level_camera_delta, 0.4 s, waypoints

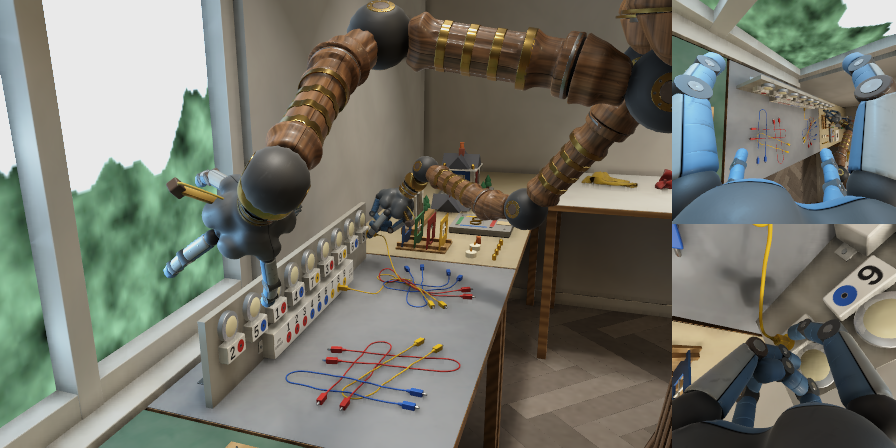R 105 628 1992, -58 78 25, -72 -63 29, 0, tips 0 18 151, 24 -3 177, 0 -24 110, -24 -3 178. L -170 308 956, -33 51 79, -47 -82 33, 195, tips 0 110 179, 110 0 179, 0 -110 179, -110 0 179. Base. Camera 747, -1 29 96, 100 3 0

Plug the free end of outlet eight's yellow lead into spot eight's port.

R501500500t500504498i499502501m500498503r501503501 L501499500500500500500 B500500500
